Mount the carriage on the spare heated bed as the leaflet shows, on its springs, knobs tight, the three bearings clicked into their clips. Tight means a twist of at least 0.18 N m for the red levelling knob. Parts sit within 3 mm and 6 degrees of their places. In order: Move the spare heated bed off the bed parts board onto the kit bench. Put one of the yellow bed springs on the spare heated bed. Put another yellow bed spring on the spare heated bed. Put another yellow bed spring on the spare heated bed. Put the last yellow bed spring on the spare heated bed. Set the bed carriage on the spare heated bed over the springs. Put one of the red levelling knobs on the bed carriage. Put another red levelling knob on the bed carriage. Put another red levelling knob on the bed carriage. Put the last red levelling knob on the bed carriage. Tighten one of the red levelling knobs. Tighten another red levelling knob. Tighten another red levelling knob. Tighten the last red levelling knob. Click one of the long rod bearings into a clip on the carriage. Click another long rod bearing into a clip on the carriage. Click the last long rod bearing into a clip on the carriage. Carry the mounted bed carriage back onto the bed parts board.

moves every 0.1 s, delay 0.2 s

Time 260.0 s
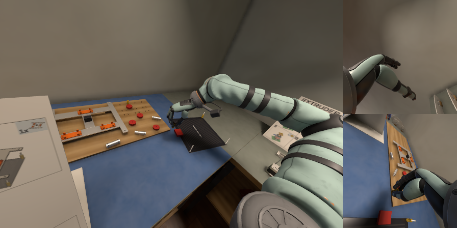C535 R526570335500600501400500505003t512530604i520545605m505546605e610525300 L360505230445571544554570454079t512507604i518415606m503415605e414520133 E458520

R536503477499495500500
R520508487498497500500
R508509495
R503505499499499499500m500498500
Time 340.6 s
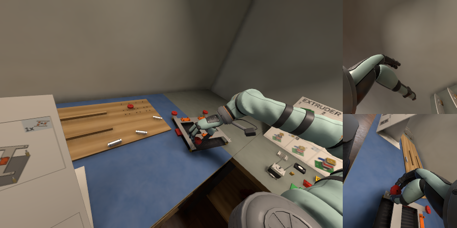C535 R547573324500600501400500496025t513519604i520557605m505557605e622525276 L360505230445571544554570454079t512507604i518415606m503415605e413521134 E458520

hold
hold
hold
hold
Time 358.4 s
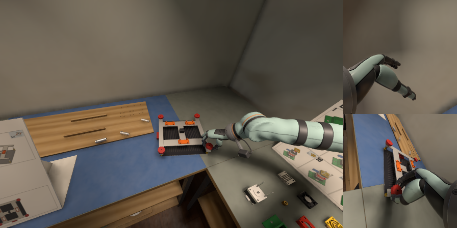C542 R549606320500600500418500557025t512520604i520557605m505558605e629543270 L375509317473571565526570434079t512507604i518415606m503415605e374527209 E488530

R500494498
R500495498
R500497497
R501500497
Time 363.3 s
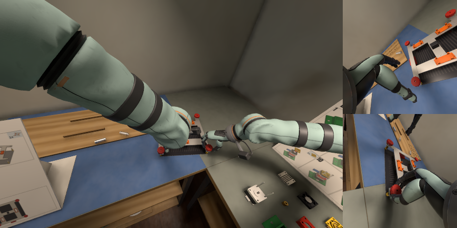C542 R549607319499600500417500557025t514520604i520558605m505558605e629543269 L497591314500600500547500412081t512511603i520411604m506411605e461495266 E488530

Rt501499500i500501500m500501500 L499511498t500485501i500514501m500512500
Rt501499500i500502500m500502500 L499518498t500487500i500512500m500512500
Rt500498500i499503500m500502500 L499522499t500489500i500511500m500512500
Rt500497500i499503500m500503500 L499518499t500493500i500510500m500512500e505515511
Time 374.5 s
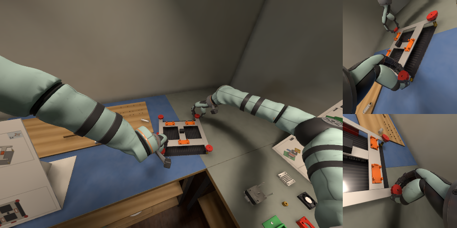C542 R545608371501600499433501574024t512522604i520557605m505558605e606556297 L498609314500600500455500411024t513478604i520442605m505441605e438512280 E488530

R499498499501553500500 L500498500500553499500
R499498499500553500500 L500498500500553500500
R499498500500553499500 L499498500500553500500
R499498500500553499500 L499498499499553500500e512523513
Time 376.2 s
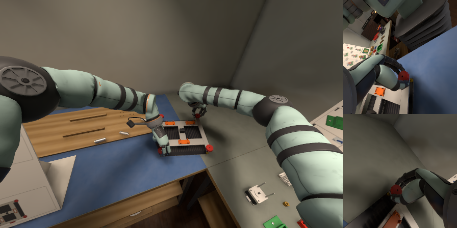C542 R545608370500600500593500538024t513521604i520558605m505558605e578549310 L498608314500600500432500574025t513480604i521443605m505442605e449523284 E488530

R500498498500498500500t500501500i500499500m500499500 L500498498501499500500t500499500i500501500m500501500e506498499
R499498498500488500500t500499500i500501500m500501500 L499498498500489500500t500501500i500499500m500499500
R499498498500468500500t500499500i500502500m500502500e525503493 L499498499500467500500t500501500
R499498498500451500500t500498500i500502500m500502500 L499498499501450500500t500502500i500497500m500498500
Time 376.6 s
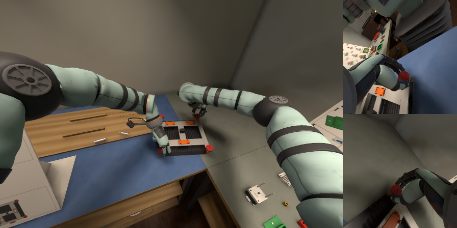C542 R545608370500600500591500541026t513520604i520558605m505559605e578549310 L498608314500600500430500572026t513481605i521442605m505442605e451521284 E488530

R500498498500444500500t499497500i500502500m500503500 L499498498500444499500t500503500i500497500m500497500
R500498498500443501500t499494500i500505500m500505500 L500498498500443499500t500505500i500494500m500495500
R500498499500443501500i500504500 L499498499500443500500
R500499499501443501500t500497500m501502500e529501482 L498499499500443500500
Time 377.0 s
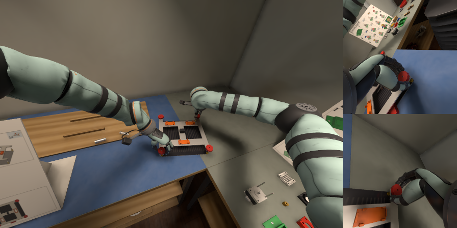C542 R545608370500600499540501591031t513518604i520561605m505562605e593552305 L498608314500600500400500506032t513483605i521439605m505439606e443513280 E488530

R500499499501444501500 L498499499501444500500
R500498500500445501500 L498499498501446500500i499500500
R500497500500447501500 L499498498500447500500
R501498500500448502500 L500498499500447500500
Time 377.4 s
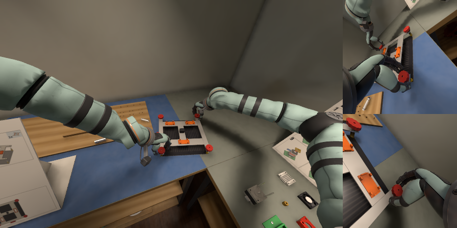C542 R545608370501600499457501591038t513514604i520564605m506565605e606552298 L497608314500600500430500429039t513486605i521435605m505435605e435510278 E488530

R501498500500446502500 L501498499501446501500e550491499
R500498499500446501500 L501498499501446501500
R498498498500453501500 L500498498501453501500
R497498498500463501500 L499499498501464501500
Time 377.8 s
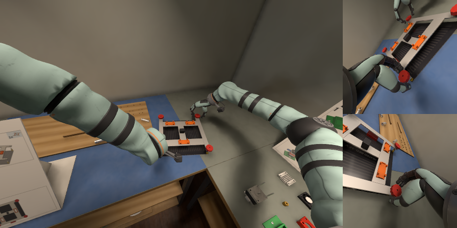C542 R546608371501600501405501531038t513514604i520565605m506565605e603559299 L497608314500600499504499400039t513487605i520435605m505435605e446510279 E488530

R497497498500479500500 L499499498501479500500
R498498498499493499500
hold
hold
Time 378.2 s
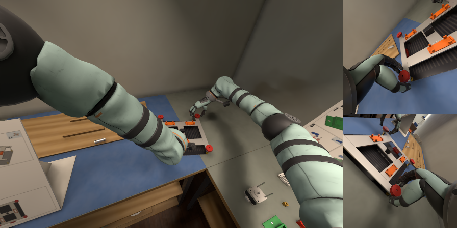C542 R545608371499600501401499487038t513514604i520565605m506565605e589562306 L497608314500600500547500412039t513487605i520435605m505435605e462508276 E488530

hold
hold
hold
R499499499
hold
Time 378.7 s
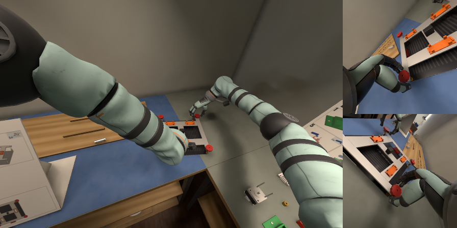C542 R545608371500600500401500487038t513514604i520565605m506565605e588562306 L497608314500600500547500412039t513487605i520435605m505435605e462508276 E488530

hold
L500498499
hold
R500498497t500506500i500495500m500495500 Lt500494500i500505500m500505500
R501497497 L500498500
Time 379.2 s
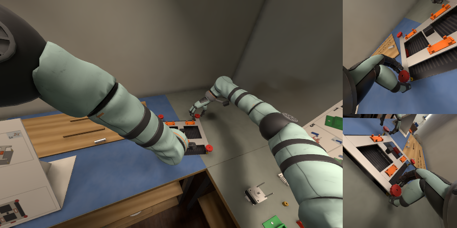C542 R545608371500600500401500487038t513514604i520565605m506565605e587562307 L497608314500600500547500412039t513487605i520435605m505435605e462508276 E488530

R501497497500501500500m500495500 L500498500500501500500i500505500m500505500
R500498498500502500500t500504500i500496500m500495500 Lt500495500i500505500m500505500
R499498498500502500500i500499500m500498500 L499499498500502500500t500497499i500502499m500502499
R499498498500503500500t501508498i499496499m499496498 L499499498500504500500t501492498i500503499m500504498
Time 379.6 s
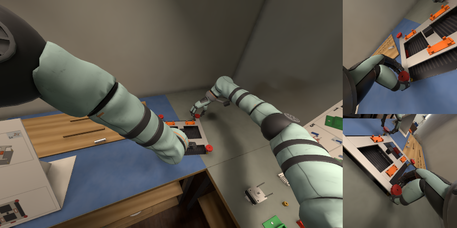C542 R546608370500600500401500488029t513519604i520560605m506560605e588562306 L498608314500600500546500411029t513482605i520440605m505440606e462508276 E488530

R499498498500509500500t501515496i499494498m499494497 L500499499500509500500t501487497i499505499m500506498
R499498498501516500500 L500498499500516500500i499506499m500507498
R499498498501528500500t501515496i499493499m500493498 L499498499500527500500t500488497i499507499m500507498
R500498499500542500500t502510498i499496500m500495499 L499498499500541500500t500487497m500508498
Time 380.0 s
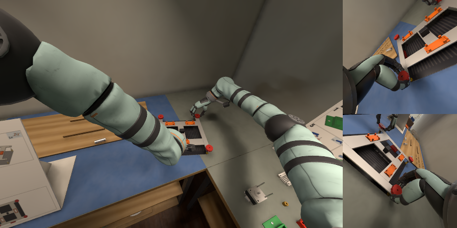C542 R546608370500600500400500499025t512521604i520558605m505559605e591562305 L498608314500600500536500407025t513479604i520442605m505441605e460508276 E488530

R499498498500550500500t502511498i499495500m500494499 L498498499500550499500t500486496i500507498e447511507
R499498498500552500500t502512497i499494499m500493498 L498499499500553499500t500485496i500508498
R499499498500553501500t502514496i499493498m500492498 L498499499500553499500t500486496i499507498
R499499498501553501500 L498498499500553499500e482498496
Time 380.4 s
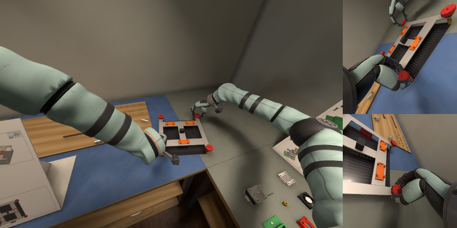C542 R546608370501600500419501559025t512522604i520558605m505559605e604558298 L498608314499600500474499404024t513479604i520442605m505442605e444510279 E488530

R500498498501553500500 L499498499500554499500
R500498499500553500500 L500498499500553499500t500488497i499506499
R499498500501553500500e472497519 L499498500500553499500t500487497
R499498500501553499500 L499498500500553500500
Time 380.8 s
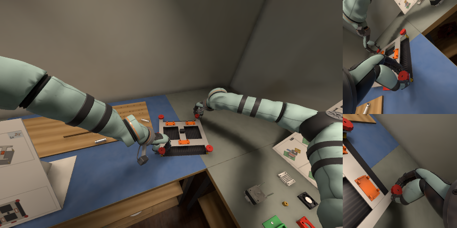C542 R546608370499600499486501599024t512522604i520558605m506559605e606552298 L498608315500600500412500453024t513479604i520443605m505442605e436510278 E488530

R499498499500554498500 L499498499500553500500m500506498e511523513
R498498499499553498500 L499498499500553500500e503534517
R498497499500548498500 L498499500500548501500t499489497i500505499m500505498e507535515
R498497499500540499500 L498499500500539501500t499490498i500504499
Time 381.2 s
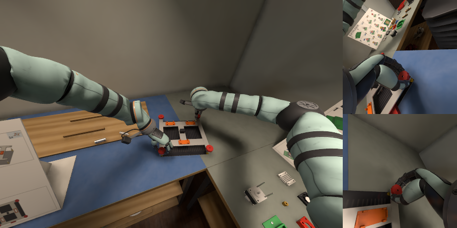C542 R545609370498600500562501579024t512522604i520558605m506559605e593550305 L498608314501600500405501531024t514479604i520443605m505442605e443513281 E488530

R499497499500527499500 L499498499500526501500t499491498
R499497498500512499500 L500498499500511500500
hold
Rt502509498i500496499m500495498 L500498498500500500500
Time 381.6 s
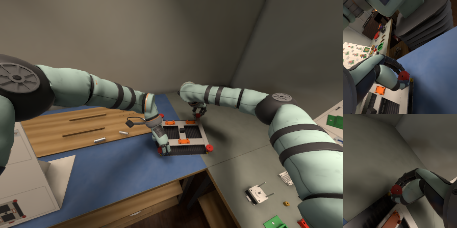C543 R545607370499600500592501539024t512522604i520558605m506559605e579548310 L497607314500600500432500573024t513479604i520442605m505442605e447522284 E488530

Rt502510498m500494498
Rt502509498
Le508500500
Rt501508498i499496499m499495498 Lt499491498m500504499e515496498
R499498498500499500500t500503500i500498500m500498500 L500498498500499500500t500496499i500502499m500502499
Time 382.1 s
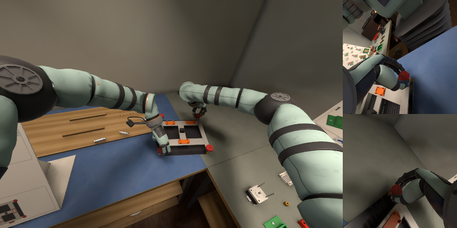C543 R546607370500600500592500538025t513521604i520558605m506559605e578547310 L497607314500600500432500573024t513479604i520442605m505442605e448523284 E488530

R499498498500496500500t500499500i500501500m500501500 L500498498500496500500t500501500i500499500m500499500
R499498498500479500500t500499500i500501500 L499499499500479500500t500501500i500499500m500499500
R499499499500457500500t500498500i500502500m500502500 L499498499501458500500t500502500i500498500m500498500
R500498498500446500500t500498500i500502500m500502500 L499498498501447500500t500502500i500498500m500498500e478477490
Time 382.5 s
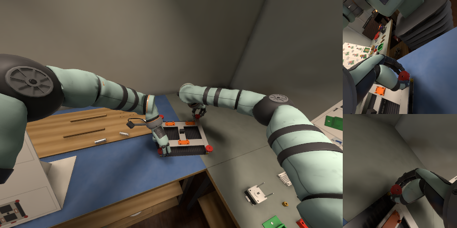C542 R545608370500600500591500541026t512521604i521559605m506560605e578548310 L497608314500600499430500571026t513481604i521442605m505442605e451522284 E488530

R500497498501444500500t500495500i500504500m500505500 L499498498500443500500t500505500i500495500m500495500
R500498498501444501500t500495500m500504500e539503480 L499498499500443499500
R501498499500443501500m500502500 L499498499501443499500i499496500
R500498499500444501500 L498498499500445500500
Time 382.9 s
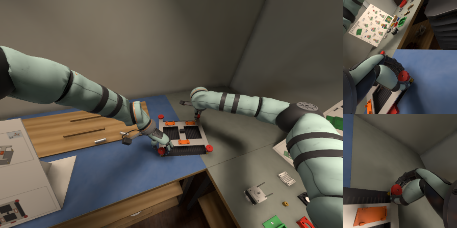C542 R545608370500600500540500592032t513518604i520562605m506563605e595551304 L498608314500600500400500506031t513483604i521439605m505439605e442511280 E488530

R500498499500447501500i500501500 L498499498500447500500
R501498500500449501500t500499500 L499499498500448500500
R501498501500449501500 L499498499500449500500e519501504
R500498500500448501500 L500498499501448501500
